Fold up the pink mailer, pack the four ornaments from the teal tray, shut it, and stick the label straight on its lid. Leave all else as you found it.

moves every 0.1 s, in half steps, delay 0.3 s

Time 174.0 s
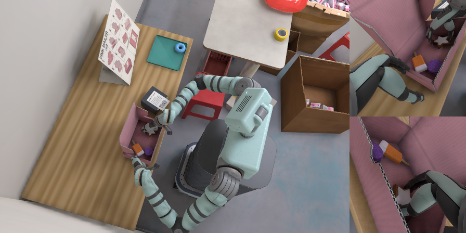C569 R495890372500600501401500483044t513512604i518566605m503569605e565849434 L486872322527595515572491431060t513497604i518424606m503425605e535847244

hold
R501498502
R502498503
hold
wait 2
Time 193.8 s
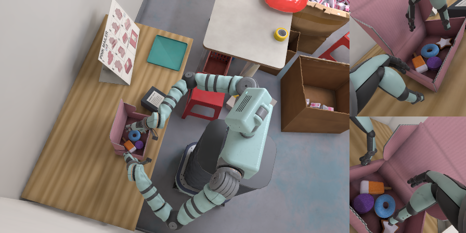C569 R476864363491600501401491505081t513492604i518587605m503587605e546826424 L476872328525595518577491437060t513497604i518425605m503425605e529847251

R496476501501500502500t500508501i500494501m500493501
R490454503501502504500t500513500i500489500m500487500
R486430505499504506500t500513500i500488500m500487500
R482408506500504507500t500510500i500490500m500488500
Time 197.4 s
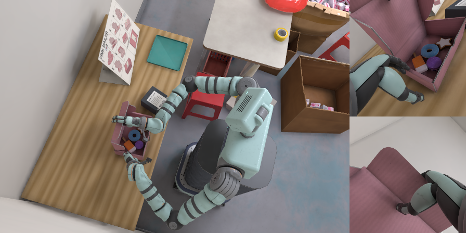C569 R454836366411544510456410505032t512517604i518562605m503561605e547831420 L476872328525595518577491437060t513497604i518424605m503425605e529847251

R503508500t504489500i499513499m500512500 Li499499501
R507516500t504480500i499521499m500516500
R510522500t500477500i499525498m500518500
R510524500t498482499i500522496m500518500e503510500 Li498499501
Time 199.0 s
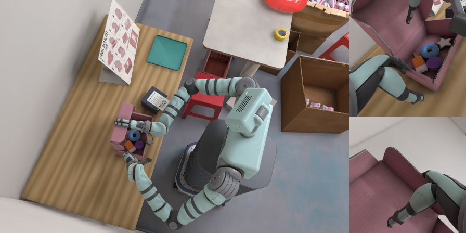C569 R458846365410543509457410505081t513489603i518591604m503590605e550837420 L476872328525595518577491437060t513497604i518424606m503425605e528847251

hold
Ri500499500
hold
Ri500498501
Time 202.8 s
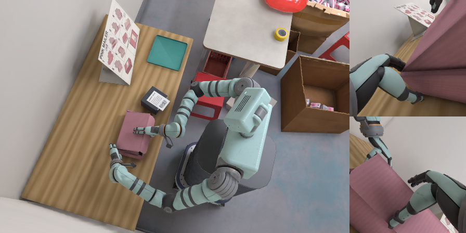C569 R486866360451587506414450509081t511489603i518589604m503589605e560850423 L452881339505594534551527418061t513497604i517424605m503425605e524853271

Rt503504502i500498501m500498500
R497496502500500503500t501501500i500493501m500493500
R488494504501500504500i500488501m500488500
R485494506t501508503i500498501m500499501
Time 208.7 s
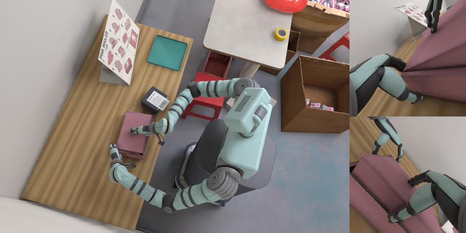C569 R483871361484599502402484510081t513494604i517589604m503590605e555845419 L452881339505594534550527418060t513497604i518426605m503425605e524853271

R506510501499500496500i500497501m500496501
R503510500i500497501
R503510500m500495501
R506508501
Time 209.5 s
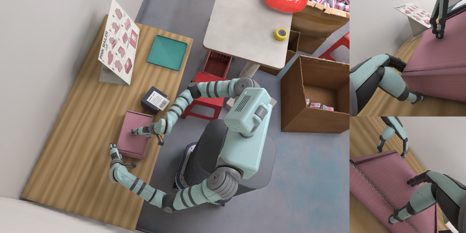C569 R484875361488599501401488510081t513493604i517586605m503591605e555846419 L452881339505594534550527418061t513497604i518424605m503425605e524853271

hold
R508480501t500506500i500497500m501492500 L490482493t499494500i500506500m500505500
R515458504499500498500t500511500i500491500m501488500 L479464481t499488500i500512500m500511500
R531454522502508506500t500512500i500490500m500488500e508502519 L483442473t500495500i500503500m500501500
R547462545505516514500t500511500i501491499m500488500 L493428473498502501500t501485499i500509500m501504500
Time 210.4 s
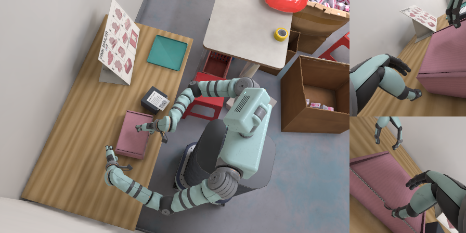C569 R491866368482598505403482518055t513506605i518574605m504574605e561849424 L448868334504595532549526417042t513486604i518433605m503430605e519846267

R564488577511526522500i500496500m500497500e564532535 L530462550475518506500t499500500i500501500m500502500
R566488576509526523500t500503500e567526536 L530464545477518506500t500501500i500499500
R564488572509526523500t500506499i500495499m500497499e564520535 L524470537482514506500
R559488566509524520500t500501500i500499500m500499500e559514532 L520476528487510502500
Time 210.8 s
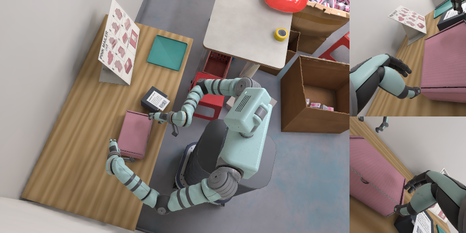C569 R505863384468593515413465533040t513513605i518565606m504565605e575857433 L454859342502599513537511408032t513482604i517438605m503436605e513838271

R547492552509518516500 L510488515493504500500
R535494539506514513500i500502500
R519496521 L502496499
R507496507501504502500
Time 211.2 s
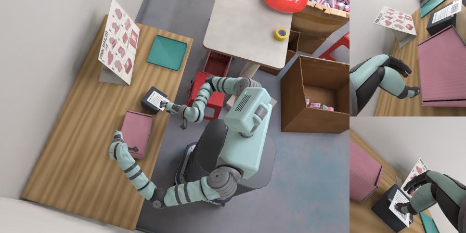C569 R517861399457586527426449545032t513517604i518561605m504562605e587860440 L459854349500600500528500404035t513484604i518436605m503436605e509834275

hold
R502498499
R500502500 L503498500
R496518505
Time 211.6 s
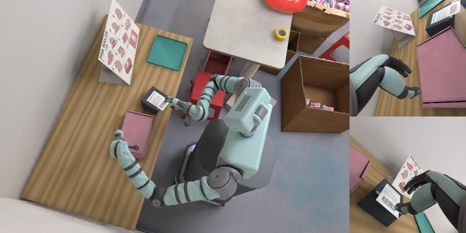C569 R520860404455584531431446547034t513516605i518563605m504563605e590861441 L459854349500600500528500404036t513484604i518436605m503436605e509834275

R491536509
R487544509e497482524
R487542509
R493536507
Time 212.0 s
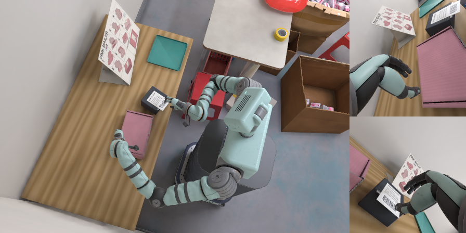C569 R519864404455584531431446547034t513516605i518563605m504563605e591860443 L459854349500600500528500404036t513484604i518436605m503436605e509834275

R496530505
R498514501
R502502499
hold
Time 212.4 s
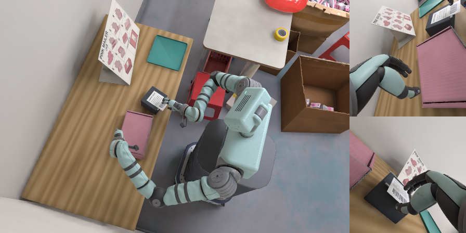C569 R517873406455584531431445547034t513516605i518563605m504563605e591858445 L459854349500600500528500404036t513484604i518436605m503436605e509834275

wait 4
R503496498
hold
hold
hold
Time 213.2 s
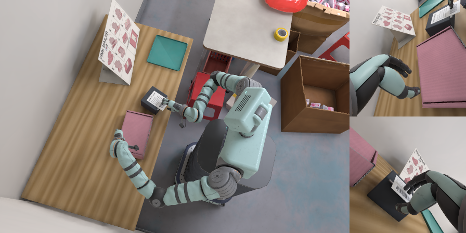C569 R516874406455584531431446547034t513516605i518563605m504563605e591858445 L459854349500600500528500404036t513484604i518436605m503436605e509834275

R493498507t500506500i500496500m500495500
R485498513
R485498510i500496500m500495500
R489498508t500505500i500496500m500495500e487486509
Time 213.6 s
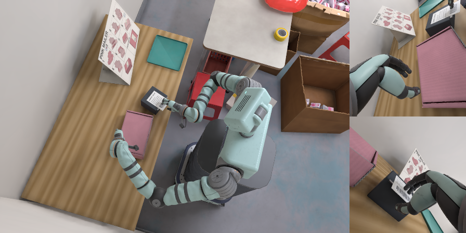C569 R516874407455584531431446547033t513517605i518562605m504562605e591858446 L459854349500600500528500404036t513484604i518436605m503436605e509834275

R495496506t500505500i500496500m500495500
R498496504i500496500m500495500
R498494501t500504500i500496500m500494500
Rt500505500i500496500m500494500
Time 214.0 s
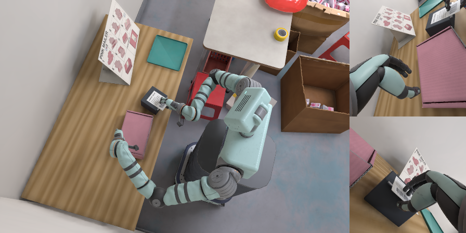C569 R513874409455584531431446547020t513523605i518557605m504555606e589855447 L459854349500600500528500404036t513484604i518436605m503436605e509834275

R502492499t500505500i500496500m500494500
R504492499t500505500i500495500
R504492499t500505500i500495500m500500499
R503492498t500505500i500495500
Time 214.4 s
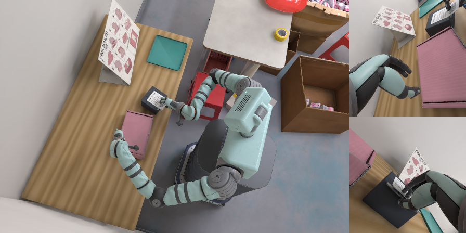C569 R512874409455584531431446547010t513528605i518552605m504549606e589855447 L459854349500600500528500404036t513484604i518436605m503436605e509834275

R503492498t500506500i500495500
R504494499i500495500
R504494499t500504498i500497499m500498500
R502494499t500508496i499494497m500497499
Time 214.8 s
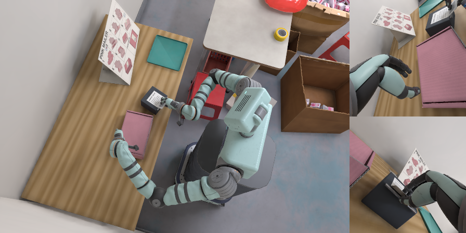C569 R513872409455584531431446547002t513534605i518548606m504549605e589855447 L459854349500600500528500404036t513484604i518436605m503436605e509834275

R502494499t501512494i499491495m500495498
R502492499t501511495
Rt501510496i499491496
hold
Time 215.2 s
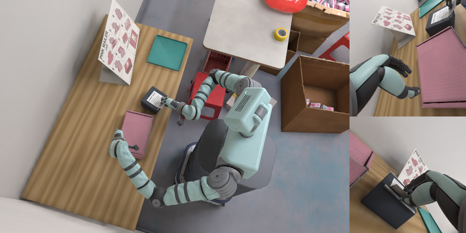C569 R513872409455584531431446547000t513537603i518547605m504548605e589856447 L459854349500600500528500404036t513484604i518436605m503436605e509834275

hold
R504478499i500491497
R506458498
R501442502e486496498
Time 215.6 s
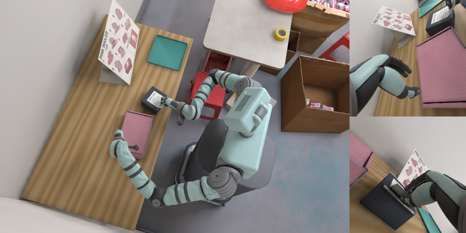C569 R513872409455584531431446547000t513538603i517547605m504547604e589856447 L459854349500600500528500404036t513484604i518436605m503436605e509834275

R493430505e476492497
R486416500e466494487
R480412492500498500500e456496472
R469434463499490498500e444492466
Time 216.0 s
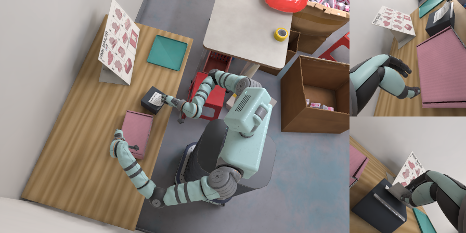C569 R512860409455584531431446547000t513538603i518546605m504547604e586855446 L459854349500600500528500404036t513484604i518436605m503436605e509834275

R460460433498480494500e435484463
R454478418497476492500e435476463 L502496499
R451488414497476492500e440472464
R454492415497476492500e441468466
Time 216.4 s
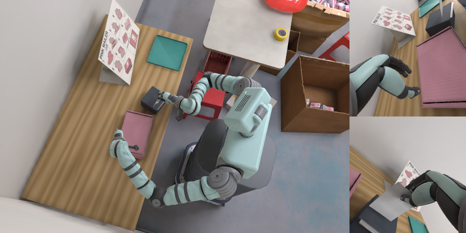C569 R505846401455586527426448542000t513538603i518546605m504547604e574854439 L459854349500600500528500404036t513484604i518436605m503436605e509834275

R455492416497476495500e444466466
R456492418497478495500e448462468
R458492424495478493500
R466492438497482495500
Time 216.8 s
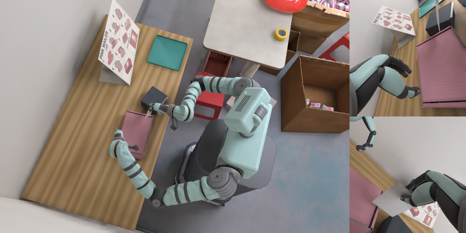C569 R494844382457588517416453529000t513538603i518546605m504547604e561848430 L459854349500600500528500404036t513484604i518436605m503436605e509834275

R478494455498486497500
R490496475
hold
Rt501508497m500496498
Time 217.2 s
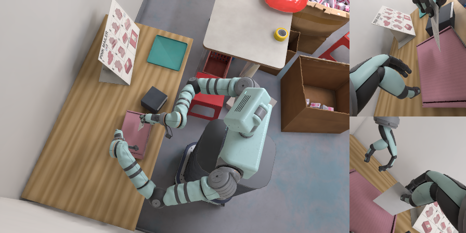C569 R487843368459591510411458519000t513538603i518546605m504547604e553841423 L459854349500600500528500404036t513484604i518436605m503436605e509834275

R502498503498500501500
hold
hold
hold
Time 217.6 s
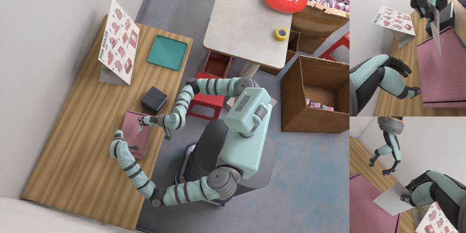C569 R486843367459591509411458518000t513537603i518545605m504547604e553841423 L459854349500600500528500404036t513484604i518436605m503436605e509834275

hold
R504498502
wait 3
R497502502500500507500
R491506504500502514500
R486510505502502520500e498490518
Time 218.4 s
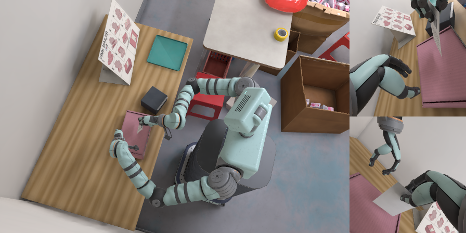C569 R486844367459591509411458518000t513537604i518545605m504547604e553841423 L459854349500600500528500404036t513484604i518436605m503436605e509834275

R481514504503502525500
R477516506503502528500
R476518505504502529500
R479516505503502528500
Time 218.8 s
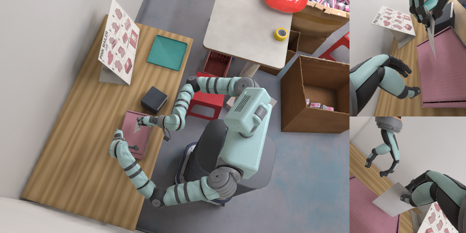C569 R482846368446583511419445519000t513537604i518545605m504547604e553840426 L459854349500600500528500404036t513484604i518436605m503436605e509834275

R481514504503502525500
R485512503502502520500
R490510503502500516500
R497510502e497496500
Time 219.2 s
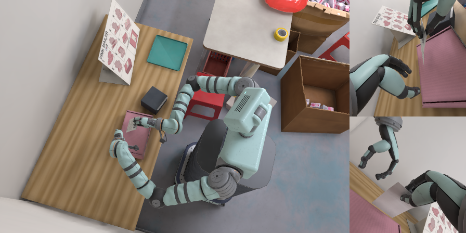C569 R476850369430570514432429519000t513537604i518545605m504547604e554840427 L459854349500600500528500404036t513484604i518436605m503436605e509834275

R501514502e499498498
R504516502e502502496
R507516500e503506498
R509514499e503508498
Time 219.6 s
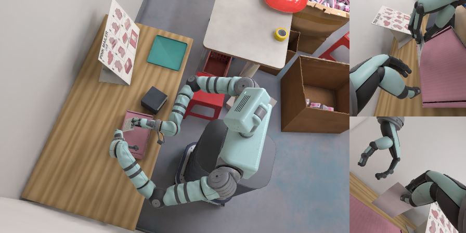C569 R474853369425565515437424518000t513537604i518545605m504547604e554840426 L459854349500600500528500404036t513484604i518436605m503436605e509834275

R513516498e506510498 L503498505500502500500
R520520498e510514497 L506502523500508500500
R527526496e513518498 L512510541500512500500
R528532497e514520495 L514514551500514500500
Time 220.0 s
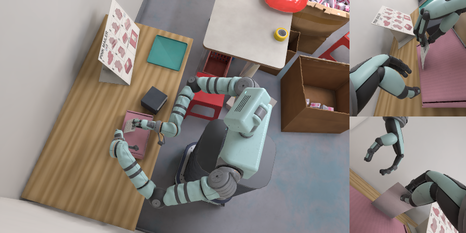C569 R476858369426565515437424518000t513537604i518545605m504547604e555842426 L459854350500600500526500404036t513484604i518436605m503436605e509834275

R525534497e514520495 L515514556500516500500
R520534498e511516495 L513514557502518499500
R516530498e508514494 L515516556500516497500
R510518497e504508495 L517518552499514498500
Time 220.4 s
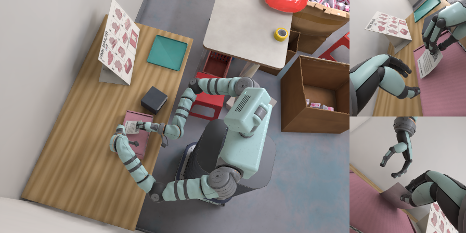C569 R481865368426565515437424518000t513537604i518545605m504547604e559847425 L461857360501600500517500401036t513484604i518436605m503436605e508834284

L517524542500514500500
L516532523
L518540504
L515538497
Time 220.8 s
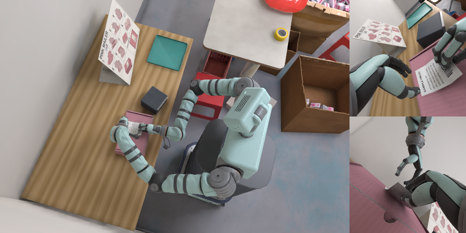C569 R483869368426565515437424518000t513537604i518545605m504547604e560849425 L464862371502600500505500400036t513484604i518436605m503436605e508835294

L512532496
L509524499
L507520500
L504510499
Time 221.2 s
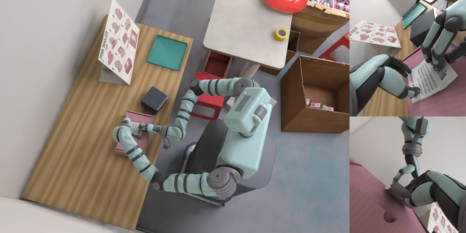C569 R483869367426565515437424518000t513537604i518545605m504547604e560849425 L466871371502600500504500400036t513484604i518436605m503436605e511839294

hold
Lm501499501
hold
Lm501499502
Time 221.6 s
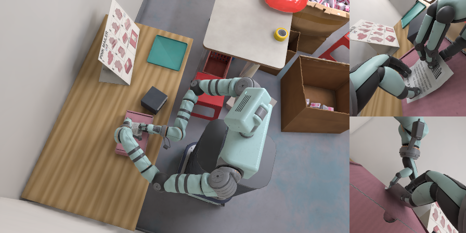C569 R483869368426565515437424518000t513537604i518545605m504547604e560849425 L467873371502600501504500400036t512485604i517437605m503437604e512840294

Lt501500501
Rt501506498i500494498 Li501500501
R500496500499500496500t500502499i500498499m500499499 Lm500498502
R498496501499500491500t500499500i500501500m500501500
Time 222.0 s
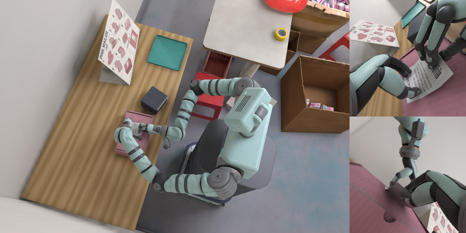C569 R483869367426565515437424518000t513537604i518545605m504547604e560849425 L467873371502600501504501400036t512485604i518436605m504437604e512841294

R497494502496502483500t500499500i500502500m500502500 Li500500499
R494494502493502473500t500498500i500502500m500503500 Lm500497502
R490492503494500467500t500497500i500503500m500503500e487482502 Lt501500500
R490492503493500466500t500492500i500506500m500506500e482478503
